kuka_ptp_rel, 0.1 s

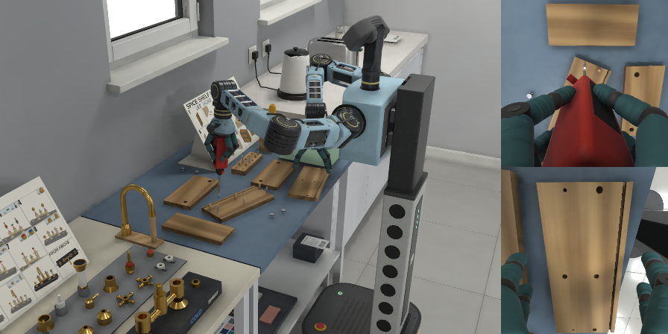R joints 98 18 -106 131 -93 75 105, 253 -10 887, 0 0 -100, -99 -14 0, 112, tips 19 -66 131, 19 66 131, -19 66 131, -19 -66 131. L joints 128 73 -114 107 -82 101 32, 435 375 1050, 2 10 -99, 100 0 2, 15, tips 21 16 129, 19 -16 129, -19 -16 129, -19 19 130. Torso joints 671. Base. Camera -466 1940 1869, 41 -81 -43, -89 -45 0

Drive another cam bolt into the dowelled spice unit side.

L: PTP_REL {A1 -0.10, A2 -0.89, A3 -0.03, A4 1.25, A5 -0.74, A6 0.27, A7 1.77}
L: GRIP(0.3)
